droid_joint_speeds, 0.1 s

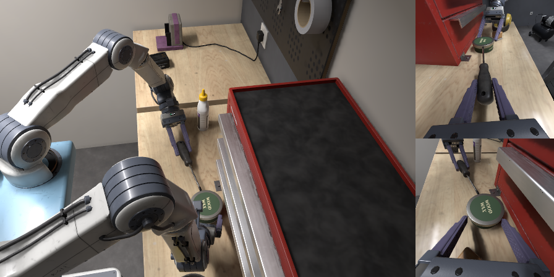R joints -13 55 116 114 46 10, 700 77 37, 24 73 -64, 95 -31 0, 79. L joints 46 71 79 47 79 25, 671 337 36, 17 -84 -51, -98 -20 0, 33. Torso joints 789. Camera 609 -410 900, 13 67 -73, 98 -17 2

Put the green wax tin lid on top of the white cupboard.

[0.00, 0.00, -0.01, 0.00, 0.00, 0.00, 0.04, 0.00, 0.00, 0.00, 0.00, 0.00, 0.00, 1.00, 0.000]
